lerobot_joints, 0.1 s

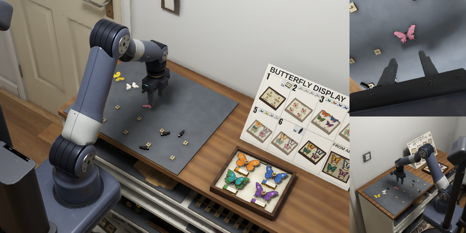R joints -4 43 84 0 54 -84, 539 30 74, 1 0 -100, 100 -4 1, 48. Torso joints 527. Base. Camera -619 -777 1443, 59 37 -72, 55 -83 3
{"j1.pos": -3.5, "j2.pos": 42.6, "j3.pos": 83.5, "j4.pos": -0.2, "j5.pos": 53.6, "j6.pos": -83.9, "grip.pos": 44, "t1.pos": 526.6, "forward.pos": 0.0, "left.pos": 0.0, "turn_left.pos": 0.0}

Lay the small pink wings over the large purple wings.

{"j1.pos": -5.7, "j2.pos": 45.2, "j3.pos": 82.2, "j4.pos": 0.2, "j5.pos": 52.0, "j6.pos": -84.5, "grip.pos": 44, "t1.pos": 526.6, "forward.pos": 0.0, "left.pos": 0.0, "turn_left.pos": 0.0}
